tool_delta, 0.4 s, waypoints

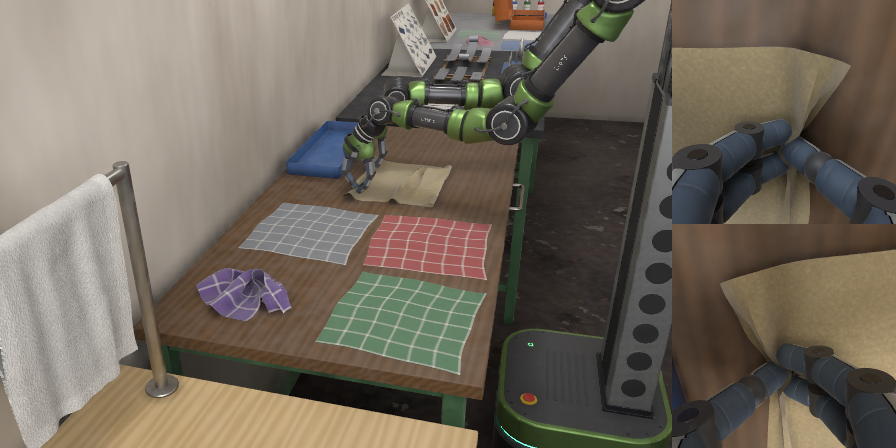R 89 727 1854, -1 100 0, 96 1 -28, 0, tips 0 -7 146, 12 4 147, -12 5 148. L 46 727 1692, -1 100 0, -96 -1 28, 0, tips 0 8 145, 12 -4 147, -12 -3 146. Base. Camera 1585, -1 45 89, 100 3 0

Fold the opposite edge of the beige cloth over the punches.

R501506485499500500501t500525485i500480489m500478489 L501497484501500500501t500476486i500520489m500518491 B500500500
